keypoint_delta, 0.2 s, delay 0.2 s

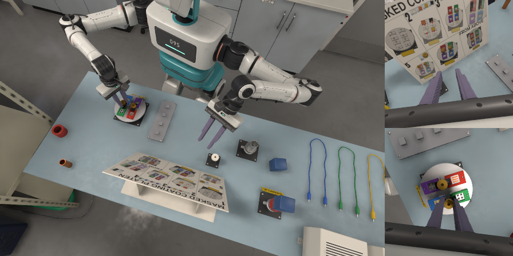R -300 831 493, 1 100 0, -67 0 -74, 23. L 84 719 258, -39 82 -43, -74 0 67, 36. Base. Camera 910, 4 92 40, 100 -4 0

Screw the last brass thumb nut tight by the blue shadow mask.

R498500501504500467493500535 L500500500 B500500500
